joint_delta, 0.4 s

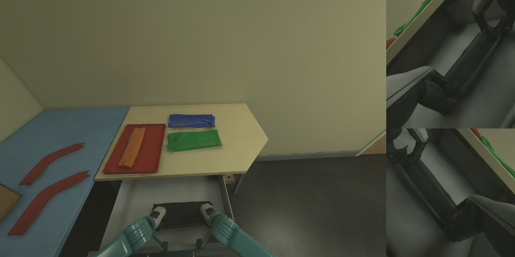R joints 9 16 -51 92 -8 -57 42, 347 -60 655, -10 -3 -99, 96 27 -10, 0, tips 16 40 123, 21 55 124, 5 56 124. L joints 3 27 -45 100 -5 -54 45, 335 141 656, -11 1 -99, -98 17 11, 1, tips 15 -39 123, 22 -54 125, 4 -57 124. Torso joints 325. Base. Head 0 41. Camera 146 0 1388, 75 0 -66, 0 -100 0

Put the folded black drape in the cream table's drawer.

R501501501501507496497509t499491501i500508501m499509501 L502500500500504497498507t501508500i499492500m500492501 B500500500
